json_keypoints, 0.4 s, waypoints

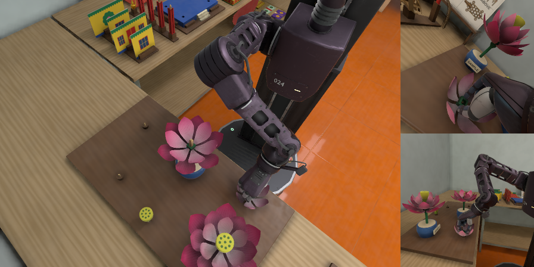R 457 57 49, 2 -1 -100, 98 -17 2, 7, tips 13 25 104, 13 53 105, 5 37 59, -8 33 52, -17 33 47. Base. Camera 732 18 752, -46 -24 -86, -52 85 4
{"arm": {"points": [454.0, 57.4, 169.0, 443.1, 59.0, 48.7, 470.0, 54.3, 49.3], "thumb": [12.6, 24.8, 104.4], "index": [12.8, 52.8, 105.4], "middle": [5.5, 36.7, 59.3], "ring": [-8.0, 33.4, 52.4], "little": [-17.5, 33.2, 47.2]}, "base": [0.0, 0.0, 0.000]}

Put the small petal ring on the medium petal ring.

{"arm": {"points": [426.7, -0.5, 299.2, 449.8, 15.9, 182.2, 468.8, 12.1, 187.1], "thumb": [13.1, 27.8, 103.8], "index": [13.7, 49.2, 104.7], "middle": [5.4, 36.6, 59.1], "ring": [-8.1, 33.5, 52.3], "little": [-17.2, 33.2, 47.0]}}
